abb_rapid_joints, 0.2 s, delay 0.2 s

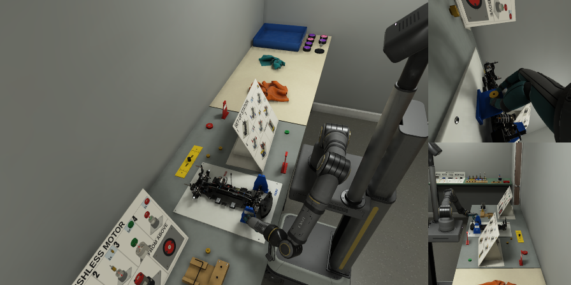R joints -94 65 -15 84 -55 82 117, 299 341 48, 46 -57 -68, 83 0 56, 5, tips 12 28 104, 14 53 105, 5 36 54. Torso joints 583. Base. Camera 133 944 1066, 32 -66 -68, -92 -39 -6
MoveAbsJ [-93.6,65.4,-15.2,84.3,-55.2,82.1,117.3], vmax, fine, tool0;
g_MoveTo 4.7;
Set_thumb [11.8,27.5,103.9];
Set_index [13.5,53.4,104.7];
Set_middle [5.5,36.3,54.4];
Set_torso [583.3];
Set_base [0.0,0.0,0.0];

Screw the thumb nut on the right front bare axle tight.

MoveAbsJ [-74.3,51.8,-4.1,84.9,-43.0,69.9,83.3], vmax, fine, tool0;
g_MoveTo 9.7;
Set_thumb [11.6,23.7,104.2];
Set_index [13.0,56.6,104.7];
Set_middle [5.5,36.3,56.0];
